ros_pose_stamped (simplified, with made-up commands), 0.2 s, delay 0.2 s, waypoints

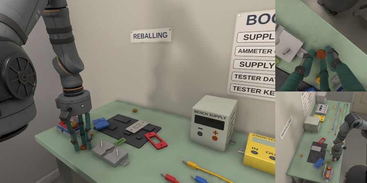R 423 96 18, 1 0 -100, -99 17 -1, 33. Base. Camera 146 -393 384, 74 59 -31, 61 -79 -4
pose: {position: {x: 0.4232, y: 0.0956, z: 0.0176}, orientation: {x: -0.644, y: 0.765, z: -0.002, w: 0.002}}
gripper: {position: 0.0325}
base: {forward: 0.0000, left: 0.0000, turn_left: 0.000}

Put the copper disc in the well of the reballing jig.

pose: {position: {x: 0.4234, y: 0.0958, z: 0.0176}, orientation: {x: -0.642, y: 0.767, z: 0.000, w: 0.000}}
gripper: {position: 0.0206}
base: {forward: -0.0004, left: 0.0000, turn_left: 0.000}
